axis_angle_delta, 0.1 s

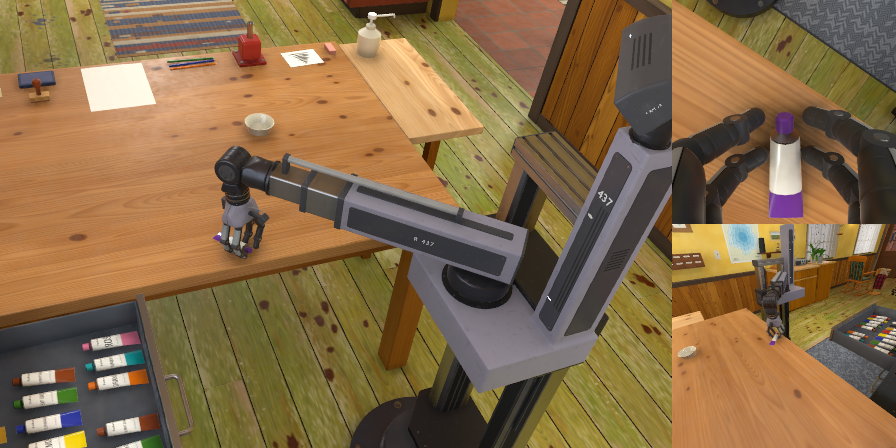R 484 -377 768, -9 13 -99, 83 55 0, 29, tips 19 -22 147, 18 23 147, -18 22 146, -18 -22 146. Camera 852 834 2030, -33 -66 -68, -92 37 10

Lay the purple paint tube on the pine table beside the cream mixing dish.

position: 0.0 0.0 0.0; rotation: 0.79 0.61 -0.05 0.2; gripper: 1.9; thumb: 0.0 0.5 0.0; index: 0.0 -0.4 0.0; middle: 0.0 -0.4 0.0; ring: 0.0 0.4 0.0
